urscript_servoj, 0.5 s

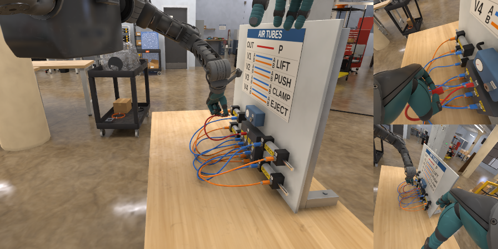R joints 107 62 -94 95 -53 75 148, 512 -244 591, -17 7 -98, 39 92 0, 96, tips 15 -12 123, 21 106 124, 4 106 125, -13 107 122. L joints 55 56 -86 115 -127 97 15, 417 282 232, 37 -11 -92, 56 -77 31, 0, tips 18 -36 106, 18 -58 107, 6 -44 63, -10 -43 56. Torso joints 648. Base. Camera 478 -629 575, -22 90 -38, 97 24 0
servoj([1.8668, 1.0869, -1.6375, 1.6529, -0.9239, 1.3006, 2.5848]) # right
rq_move(0) # right
set_thumb([0.015, -0.012, 0.123]) # right
set_index([0.021, 0.106, 0.124]) # right
set_middle([0.004, 0.106, 0.125]) # right
set_ring([-0.013, 0.107, 0.122]) # right
servoj([0.9567, 0.9689, -1.5057, 1.9999, -2.2152, 1.6856, 0.2681]) # left
rq_move(254) # left
set_thumb([0.018, -0.036, 0.106]) # left
set_index([0.018, -0.058, 0.107]) # left
set_middle([0.006, -0.044, 0.063]) # left
set_ring([-0.010, -0.043, 0.056]) # left
set_torso([0.648])
set_base([0.000, 0.000, 0.0000])

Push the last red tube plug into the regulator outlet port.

servoj([0.9863, 0.9944, -1.5301, 1.8951, -2.2861, 1.5181, -0.0761]) # left
rq_move(255) # left
set_thumb([0.021, -0.056, 0.093]) # left
set_index([0.023, -0.038, 0.094]) # left
set_ring([-0.010, -0.042, 0.057]) # left
